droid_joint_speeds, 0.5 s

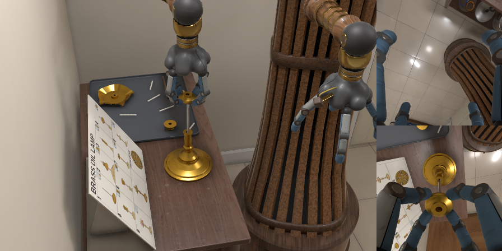R joints -75 -46 72 124 44 -101 -33, 433 -440 287, 0 0 -100, 59 80 0, 47, tips 0 -33 178, 31 0 177, 0 33 177, -33 0 177. L joints -89 46 92 107 -47 -101 76, 534 -13 289, 0 0 -100, 0 -100 0, 195, tips 0 110 179, 110 0 179, 0 -110 179, -110 0 179. Torso joints 698. Base. Camera 1589 -261 1134, -76 -12 -63, -15 99 0

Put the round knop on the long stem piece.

[0.05, 0.04, -0.15, -0.15, -0.11, 0.17, -0.06, 0.84, 0.000, 0.000, 0.000, 0.000, 0.000, 0.000, 0.000, 0.000, 0.000, 0.000, 0.000, 0.000, 0.00, 0.00, 0.00, 0.00, 0.00, 0.00, 0.00, 0.00, 0.000, 0.000, 0.000, 0.000, 0.000, 0.000, 0.000, 0.000, 0.000, 0.000, 0.000, 0.000, 0.000, 0.000, 0.000, 0.000]
